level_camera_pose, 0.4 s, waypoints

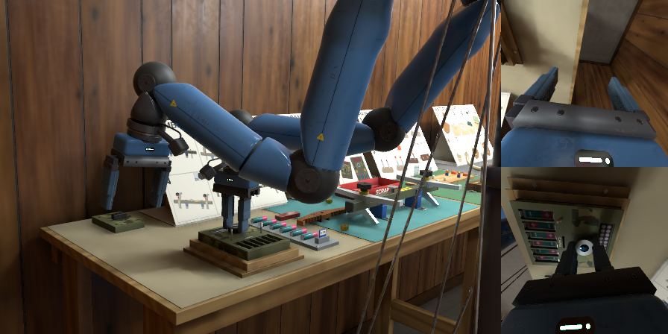R -26 341 1136, 0 100 0, -84 0 55, 31. L -216 241 942, -21 98 4, -72 -12 -68, 94. Base. Camera 1226, 0 18 98, 100 -2 0
R494585534500600500416500555031 L446560486479598504428488432094 B500500500

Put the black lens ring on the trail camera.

R494585534500600500475500597042
